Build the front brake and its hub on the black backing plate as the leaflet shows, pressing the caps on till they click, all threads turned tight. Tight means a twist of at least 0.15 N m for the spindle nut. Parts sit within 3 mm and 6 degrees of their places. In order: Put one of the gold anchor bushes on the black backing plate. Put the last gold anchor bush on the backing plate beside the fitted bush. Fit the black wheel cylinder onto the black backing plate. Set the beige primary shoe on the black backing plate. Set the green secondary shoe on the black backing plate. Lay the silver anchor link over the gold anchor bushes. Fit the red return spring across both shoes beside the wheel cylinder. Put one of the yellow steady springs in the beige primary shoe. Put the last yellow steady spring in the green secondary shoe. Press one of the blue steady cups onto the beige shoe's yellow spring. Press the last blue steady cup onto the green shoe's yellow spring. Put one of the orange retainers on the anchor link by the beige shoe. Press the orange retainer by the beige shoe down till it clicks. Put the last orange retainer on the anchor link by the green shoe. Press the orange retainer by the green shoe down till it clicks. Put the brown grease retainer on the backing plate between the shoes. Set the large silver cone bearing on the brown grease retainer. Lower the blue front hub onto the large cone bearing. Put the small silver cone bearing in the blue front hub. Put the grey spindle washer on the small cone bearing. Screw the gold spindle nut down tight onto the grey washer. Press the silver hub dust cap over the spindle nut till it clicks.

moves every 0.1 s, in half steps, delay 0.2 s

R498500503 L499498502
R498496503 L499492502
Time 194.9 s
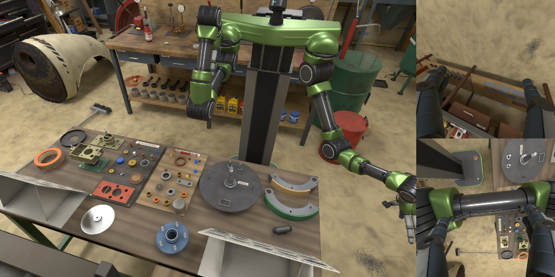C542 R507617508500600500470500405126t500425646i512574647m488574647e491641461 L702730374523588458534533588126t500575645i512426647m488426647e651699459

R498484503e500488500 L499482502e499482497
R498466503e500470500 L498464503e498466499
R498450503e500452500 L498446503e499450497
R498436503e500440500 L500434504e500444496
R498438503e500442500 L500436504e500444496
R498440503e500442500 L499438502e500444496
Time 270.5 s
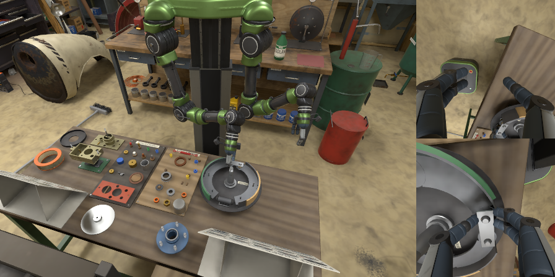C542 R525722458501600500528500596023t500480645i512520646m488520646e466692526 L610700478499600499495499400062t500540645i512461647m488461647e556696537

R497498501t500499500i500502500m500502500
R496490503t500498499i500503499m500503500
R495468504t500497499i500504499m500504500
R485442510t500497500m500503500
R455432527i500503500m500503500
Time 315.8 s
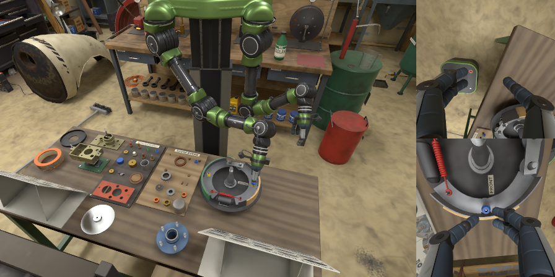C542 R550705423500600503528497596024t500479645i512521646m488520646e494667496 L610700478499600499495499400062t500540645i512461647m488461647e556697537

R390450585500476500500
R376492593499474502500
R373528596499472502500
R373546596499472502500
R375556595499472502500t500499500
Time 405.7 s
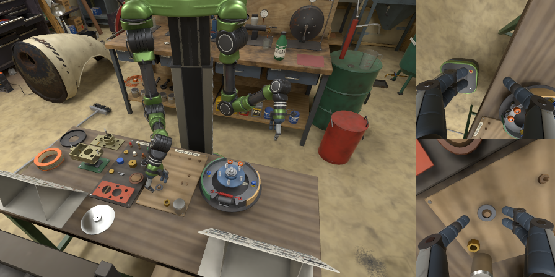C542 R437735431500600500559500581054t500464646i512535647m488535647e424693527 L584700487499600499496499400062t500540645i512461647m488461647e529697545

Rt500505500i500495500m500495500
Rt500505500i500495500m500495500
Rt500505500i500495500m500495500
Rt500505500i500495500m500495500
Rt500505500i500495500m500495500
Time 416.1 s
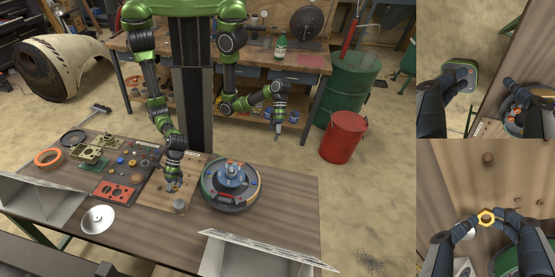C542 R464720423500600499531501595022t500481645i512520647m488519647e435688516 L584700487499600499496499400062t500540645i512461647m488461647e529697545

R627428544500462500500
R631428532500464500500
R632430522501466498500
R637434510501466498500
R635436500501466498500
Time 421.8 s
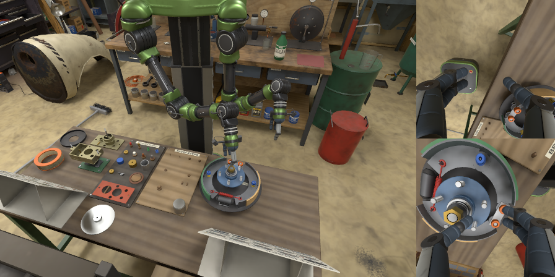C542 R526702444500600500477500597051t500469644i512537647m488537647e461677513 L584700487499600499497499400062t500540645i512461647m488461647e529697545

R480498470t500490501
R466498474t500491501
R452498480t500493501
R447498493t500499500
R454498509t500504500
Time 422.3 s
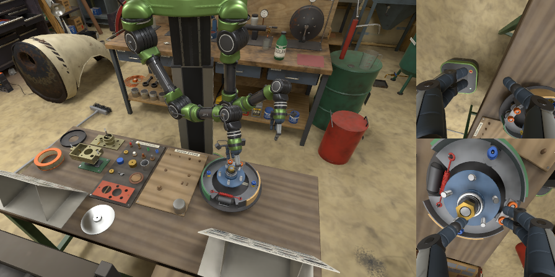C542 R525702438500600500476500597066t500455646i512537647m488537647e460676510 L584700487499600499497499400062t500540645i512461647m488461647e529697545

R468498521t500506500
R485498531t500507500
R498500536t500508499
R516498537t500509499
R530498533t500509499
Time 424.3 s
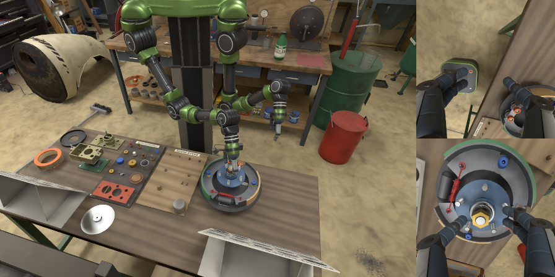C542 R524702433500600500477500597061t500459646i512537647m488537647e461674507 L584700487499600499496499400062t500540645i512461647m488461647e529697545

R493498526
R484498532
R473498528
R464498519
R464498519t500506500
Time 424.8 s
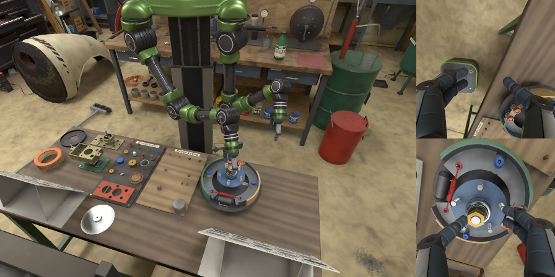C542 R523702436500600499477501597063t500457646i512537647m488537647e460676510 L584700487499600499496499400062t500540645i512461647m488461647e529697545

R474498527t500508500
R489498535t500510500
R505500540
R524500539t500509499
R539498529t500507499
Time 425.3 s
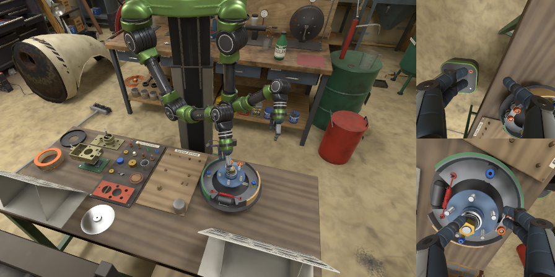C542 R517702439500600499477501597064t500457646i512537647m488537647e457679513 L583700487499600499496499400062t500540645i512461647m488461647e529697545

R548498516
R545500498t500498500
R535500483t500495501
R519498474t500494501
R504496472t500493501
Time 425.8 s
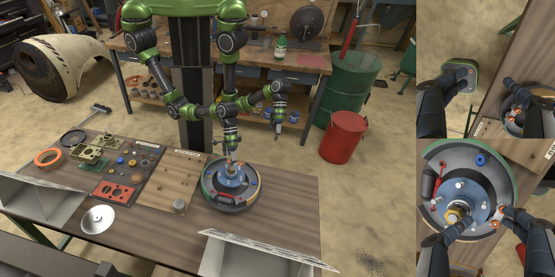C542 R525702444500600499477500597053t500468645i512537647m488537647e461677513 L584700487499600499497499400062t500540645i512461647m488461647e529697545

R487498470t500492501
R473498471t500492501
R460498477t500492500
R448500487
R448500503
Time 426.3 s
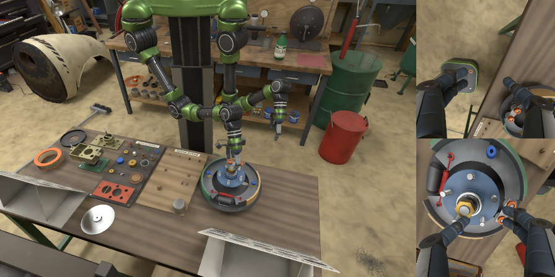C542 R527702439500600500476500597059t500461646i512537647m488537647e462675511 L584700487499600499497499400062t500540645i512461647m488461647e529697545

R457500515t500505500
R474498527t500507500
R490498534t500508500
R506500538t500508500
R522500538t500509500
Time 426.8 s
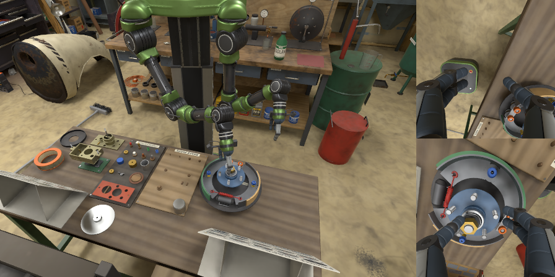C542 R518702438500600500477501597066t500454645i512537647m488537647e457679512 L583700487499600499496499400062t500540645i512461647m488461647e529697545

R538498530t500508500
R552498522t500509500
R568498513t500510499
R586498507t500510499
R589498493t500509499
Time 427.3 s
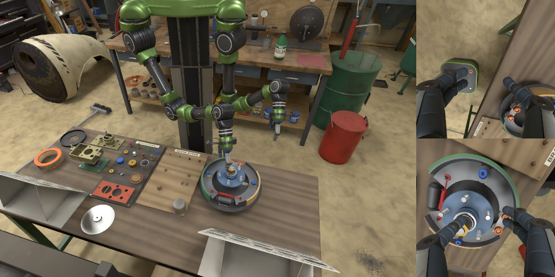C542 R518702442498600499482501598063t500458646i512537647m488537647e458678514 L582699486500600500496500400062t500540645i512461647m488461647e529696545

R511500504499500502500t500507500 B500500500
R509500509t500503500
Rt500499500
hold
Rt500499500
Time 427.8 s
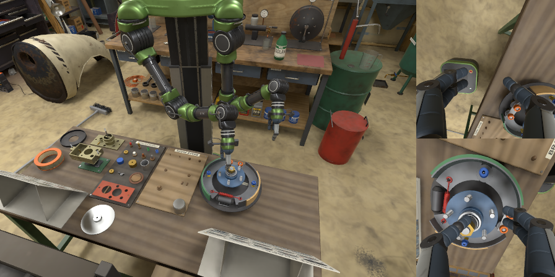C542 R519702440495600498490502599055t500465645i512537647m488537647e460677513 L583700487499600499496499400062t500540645i512461647m488461647e529697545

hold
R512498507t500499500
R510498506
R507498504t500499500
R505498503
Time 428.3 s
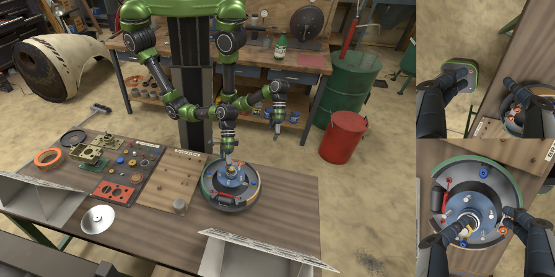C542 R518702440496600498488501599057t500463645i512537647m488537647e459678513 L583700487500600499496499400062t500540645i512461647m488461647e529697545

R503498504t500498501
R501498503
R500498504
R498498503t500498500
R496498503t500497500
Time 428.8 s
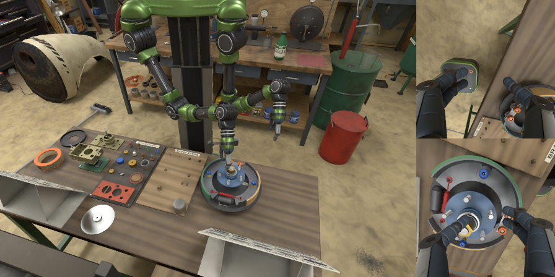C542 R518702440496600498486501599058t500463646i512537647m488537647e459678513 L583700487499600499496499400062t500540645i512461647m488461647e529697545

R492498502502498497500
R484496500504498493500
R482496487
R483496472501500494500
R501496462t500501500
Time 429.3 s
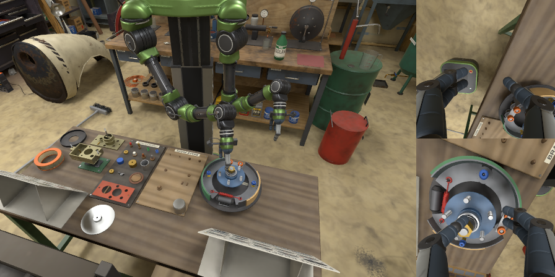C542 R517702440498600500485500599060t500460646i512537647m488537647e457679513 L583700487499600499496499400062t500540645i512461647m488461647e529697545

R521498459
R538498469500500500500
R549498482
R541498496
R525498500
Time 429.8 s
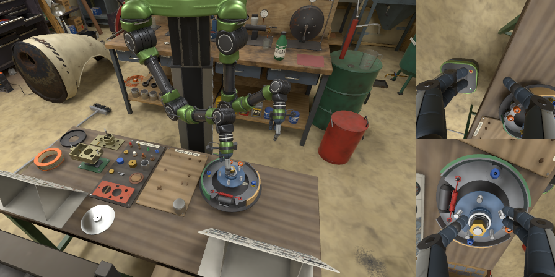C542 R519702433500600500486500599060t500461646i512537647m488537647e459675508 L583700486499600499496499400062t500540645i512461647m488461647e529697545

hold
hold
hold
hold
R498498499500476500500t500506500i500494500m500494500
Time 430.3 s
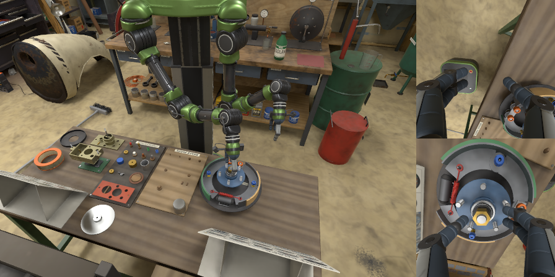C542 R524702432500600500486500599060t500461646i512537647m488537647e463672507 L583700487499600499496499400062t500540645i512461647m488461647e529697545

R500500496500454500500t500512500i500488500m500488500
R500500491498436499500t500504499i500497499m500497499
R501502489498434499500t500518495i500486497m500486497
R500500491498452499500t500503500i500498500m500498500
Rt500516496i500487497m500488498
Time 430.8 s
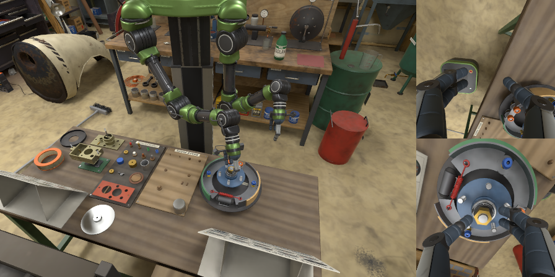C542 R525702431500600500461500592044t500469645i512530647m488530646e460673506 L583700486499600499496499400062t500540645i512461647m488461647e529697545

Rt500497502i500501501m500501501
hold
Rt500492502
R496498503t500497501
Rt500504500i500495500m500496500
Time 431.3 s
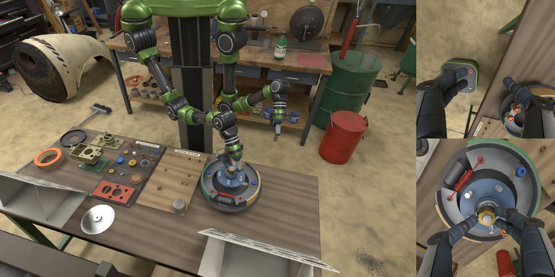C542 R525702430500600499447500585031t500476645i512524646m488524646e460673505 L583700486499600499496499400062t500540645i512461647m488461647e529697545

Ri500495500
Rt500505500i500495500
Rt500505500i500499500m500496500
Rt500505500m500501500
Rt500501500i500499500m500501500
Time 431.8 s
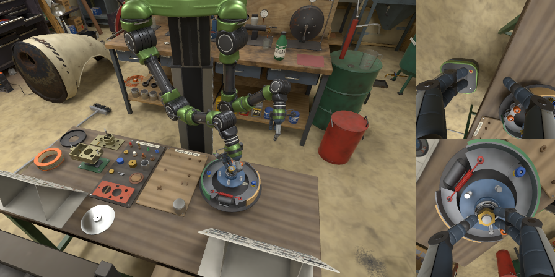C542 R525702430500600500447500585026t500479645i512522647m488522646e459673505 L583700487499600499496499400062t500540645i512461647m488461647e529697545

Rt500508497i500492498m500494498
Rt500516493i500485495m500486496
Rt500519492i500482494m500484495
Rt500518492
R499498502500506500500t500519492i500483494m500485495
R499498502501522498500
R499496502500536500500i500482494
R499498502498546499500t500520491i500481493m500484495
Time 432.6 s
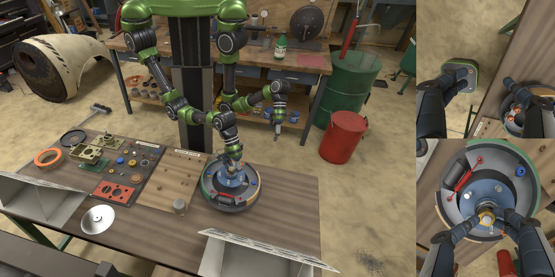C542 R525702430500600500450500587021t500482645i512520646m488520646e460673505 L583700486499600499496499400062t500540645i512461647m488461647e529697545

R496498503498548499500t500521490
R495498502498548499500i500480492m500488495
R495496502500548500500m500489496
R495496502500548500500
R495496502500544500500
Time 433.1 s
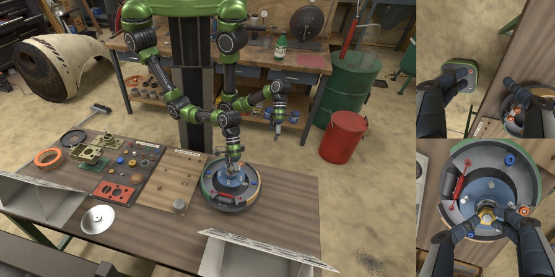C542 R525702430501600500478500597018t500483644i512520646m488516645e462672506 L583700486499600499496499400062t500540645i512461647m488461647e529697545

R494496503500534500500
R494496503500526500500
R494496503500520500500
R494496503499518502500
R494496503499518502500
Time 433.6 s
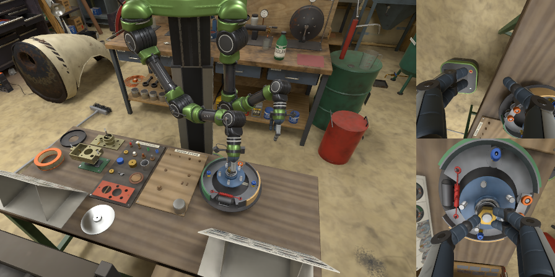C542 R525702430501600500503500600018t500483644i512520646m488516645e465670505 L583700486499600499496499400062t500540645i512461647m488461647e529697545

R494496503500518500500
R493496505500516500500
R493496505500516500500
R496498503500498500500
hold
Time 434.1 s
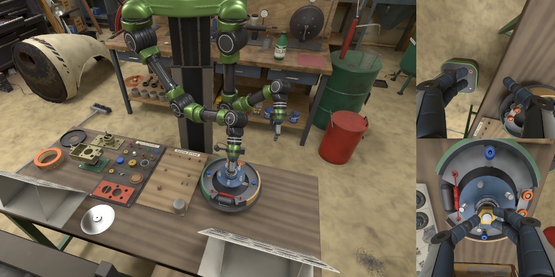C542 R525702430501600500515500599018t500483644i512520646m488516645e466668505 L583700486499600499496499400062t500540645i512461647m488461647e529697545

hold
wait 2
R496496503t500516493i500483494m500493497
R495494504t500506498i500493498m500497499
R495492504t500499500i500501500m500501500
R494484503t500498500i500502500m500502500
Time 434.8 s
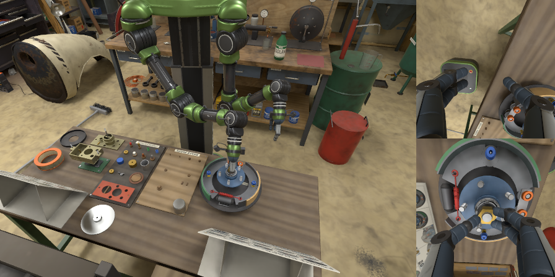C542 R525702430501600500512500599018t500483644i512520646m488516645e466668505 L583700486499600499496499400062t500540645i512461647m488461647e529697545

R485466498t500498500i500503500m500503500
R471452491t500497500i500504500m500504500
R435462473t500488501i500510500m500512501
R396486456t500480501i500518500m500520501
R368516444t500474501i500523500m500526501
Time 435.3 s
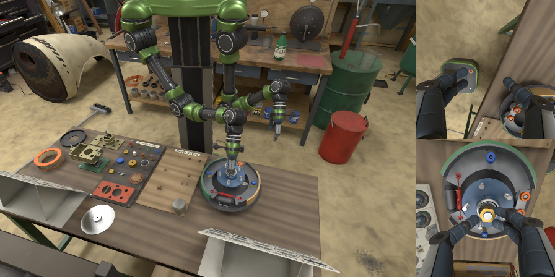C542 R524698429501600500513500599025t500479645i512524647m488519645e466668504 L583700487499600499496499400062t500540645i512461647m488461647e529697545

R357534440i500517500m500520501
R356544442m500512500
R358550443499498502500
R360556442
R364560444m500501500
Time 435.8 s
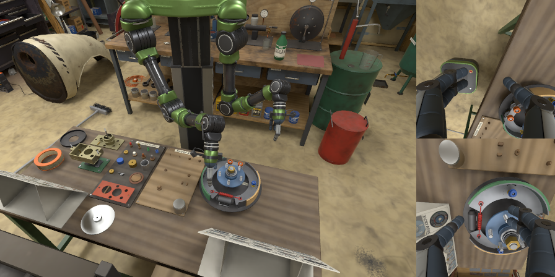C542 R499700418501600500513500599078t500452646i512547647m488547647e453674501 L583700486499600499496499400062t500540645i512461647m488461647e529697545

R374564447
R388566455
R417562467
R447552480
R474534490
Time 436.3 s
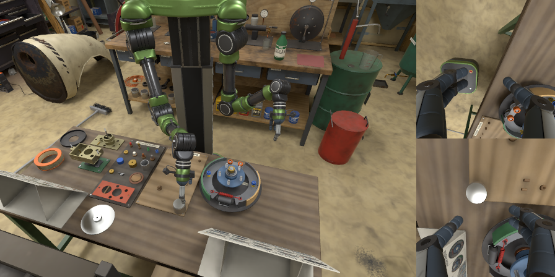C542 R470715405500600500512500599081t500451646i512548647m488549647e438679500 L583700486499600499496499400062t500540645i512461647m488461647e529697545

hold
hold
hold
hold
R499516502500498500500t500504500i500495500m500495500
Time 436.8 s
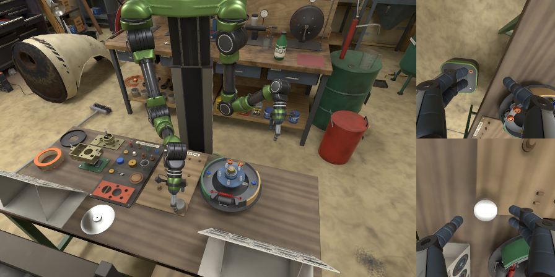C542 R465721403500600500512500599081t500451646i512548647m488549647e437680500 L583700486499600499496499400062t500540645i512461647m488461647e529697545

R500534500
R500554500t500504500
R498560499t500504500i500495500m500495500
R497554501t500504500i500495500m500495500
R497540501t500504500i500495500m500495500
Rt500505500i500495500m500495500
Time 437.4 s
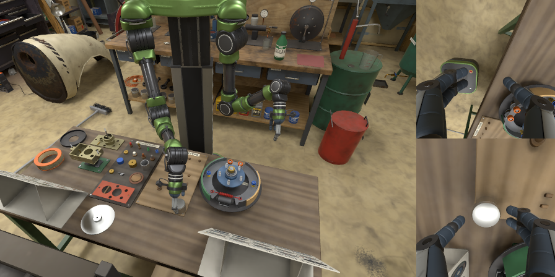C542 R465728403500600500511500599071t500455646i512543647m488543647e436680501 L583700486499600499496499400062t500540645i512461647m488461647e529697545

R499508502t500505500i500495500m500495500
Rt500505500i500495500m500495500
Rt500505500i500495500m500495500
Rt500505500i500495500m500495500
Rt500505500i500495500m500495500
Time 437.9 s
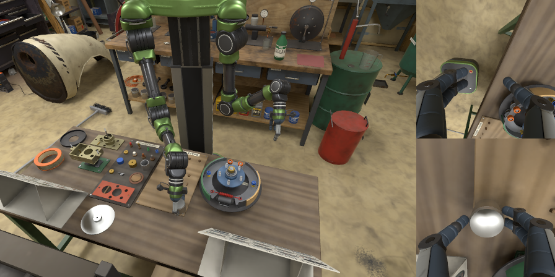C542 R465733403500600500511500599057t500462646i512536647m488536647e436680501 L583700486499600499496499400062t500540645i512461647m488461647e529697545

Rt500502500i500499500m500499500
Rt500505499i500497499m500497499
Rt500508498i500494499m500494499
Rt500510498i500493499m500493499
hold
R498494503i500492498m500492498
R500474504
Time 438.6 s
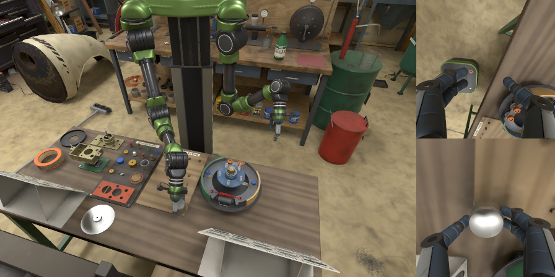C542 R465733403500600500511500599050t500466645i512533647m488533647e436680501 L583700486499600499496499400062t500540645i512461647m488461647e529697545

R506446506
R525412512
R548390525
R573384537
R595388547
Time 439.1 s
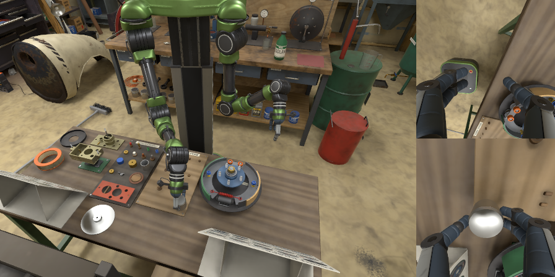C542 R467724404500600500511500599049t500466646i512532646m488533646e437680501 L583700486499600499496499400062t500540645i512461647m488461647e529697545

R609400552
R617410557
R620418560
R624422561
R626426562
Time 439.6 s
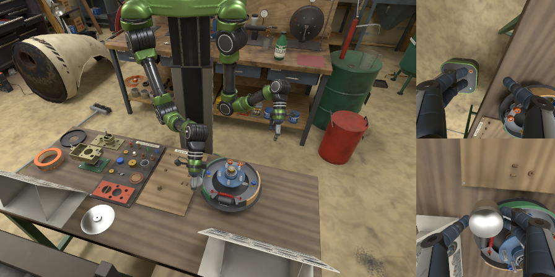C542 R491701415500600499511501599049t500466646i512532646m488533646e449675501 L583700486499600499496499400062t500540645i512461647m488461647e529697545

R626430562
R620440560
R611454555
R586480543
R559500531
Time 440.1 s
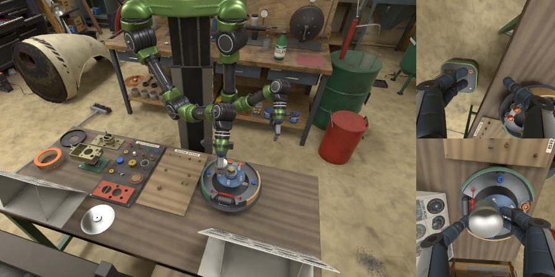C542 R515689426500600500511500599049t500466646i512532646m488533646e462669501 L583700486499600499496499400062t500540645i512461647m488461647e529697545

R530508517
hold
R501500503
hold
hold
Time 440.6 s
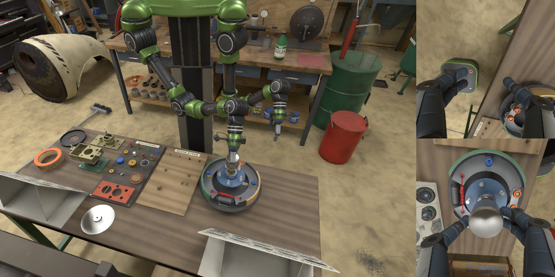C542 R525688430500600500511500599049t500466646i512532646m488533646e469665503 L583700486499600499496499400062t500540645i512461647m488461647e529697545

hold
R496506503
R495516504
R495526504
R495528504
R496528503
R496530503
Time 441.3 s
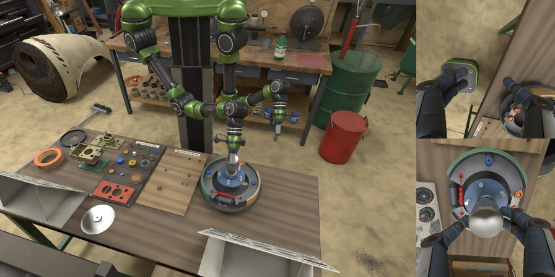C542 R525691431500600500511500599049t500466646i512532646m488533646e468666503 L583700486499600499496499400062t500540645i512461647m488461647e529697545

R498538503
R498546503
R499544502
R497536501
R497520501
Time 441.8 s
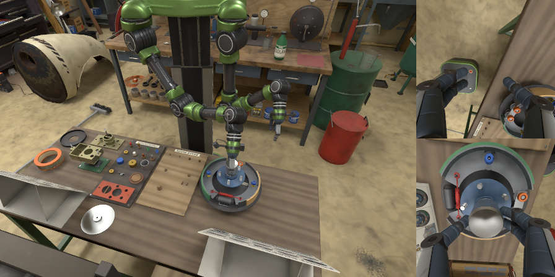C542 R525701431500600500511500599049t500466646i512532646m488533646e466669505 L583700486499600499496499400062t500540645i512461647m488461647e529697545

hold
hold
Rt500513497i500490499m500490499
R498500503t500523493i500482496m500482496
R498506503t500533487i500473493m500473493
R498512503t500533487i500473492m500473492
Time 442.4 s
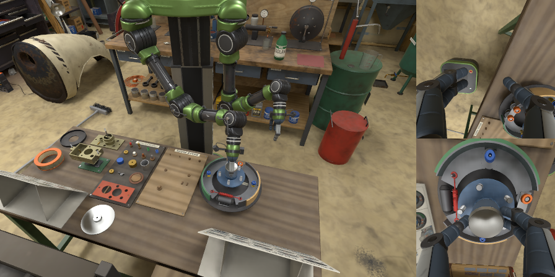C542 R524703431500600500511500599049t500467645i512532646m488533646e465669506 L583700486499600499496499400062t500540645i512461647m488461647e529697545

R498518503i500472492m500472492
R498522503
R498522503499500502500
R498518503
R498506503
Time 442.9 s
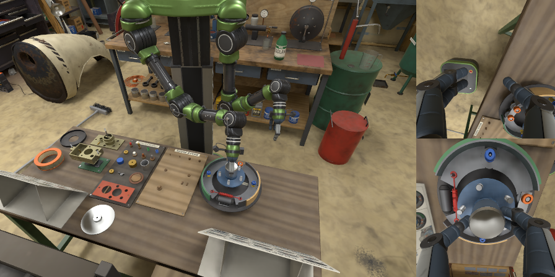C542 R524704431500600499511501599047t500468644i512532646m488533646e465669506 L583700487499600499496499400062t500540645i512461647m488461647e529696545

R497496505
R497494505
hold
hold
hold
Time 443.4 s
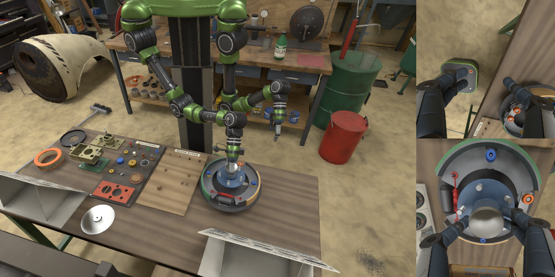C542 R524704430499600500511500599047t500468644i512532646m488532646e466669505 L583700486499600500496500400062t500540645i512461647m488461647e529697545

hold
hold
R500496504t500517495i500486497m500486497
R500494504t500499500i500499500m500499500
R500490504t500499500i500501500m500501500
R498484503t500499500i500503500m500503500
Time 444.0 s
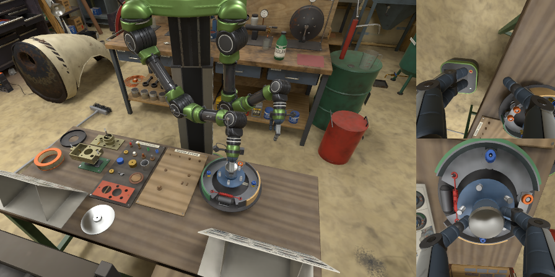C542 R524704431499600500511500599048t500467644i512532646m488532646e466669506 L583700486499600499496499400062t500540645i512461647m488461647e529697545

R494466503t500499500i500505500m500505500
R484448500t500494500i500509500m500508500
R451434493t500486500i500514500m500513500
R417428485
R381436479t500493501i500507500m500507500
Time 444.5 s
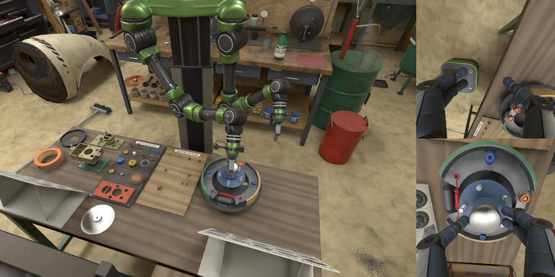C542 R523698431499600499511501599061t500460645i512539646m488539646e465669505 L583700487499600499496499400062t500540645i512461647m488461647e529697545

R367444476
R366458477
R378466480t500501500
R403476485
R431482489
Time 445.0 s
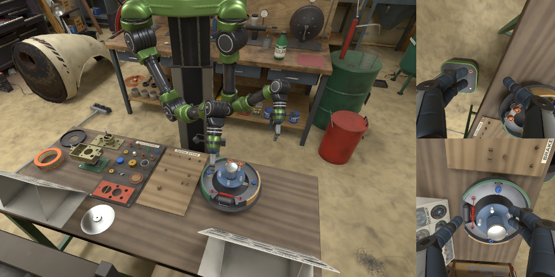C542 R499686426500600499511501599080t500450646i512548646m488547646e454674502 L583700486499600499496499400062t500540645i512461647m488461647e529697545

R459490495
R479496500
hold
hold
hold
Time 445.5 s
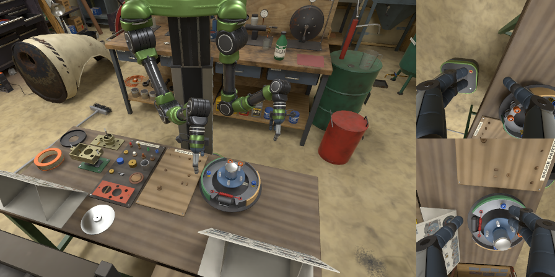C542 R488683424499600499511501599079t500451645i512548646m488547646e450675501 L583700486499600499496499400062t500540645i512461647m488461647e529697545

hold
hold
hold
hold
hold
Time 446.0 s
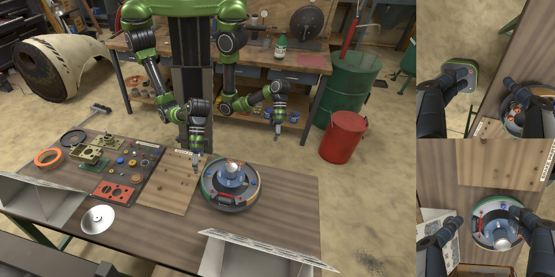C542 R488683424499600499511501599079t500451645i512548646m488547646e450675501 L583700486499600499496499400062t500540645i512461647m488461647e529697545

hold
hold
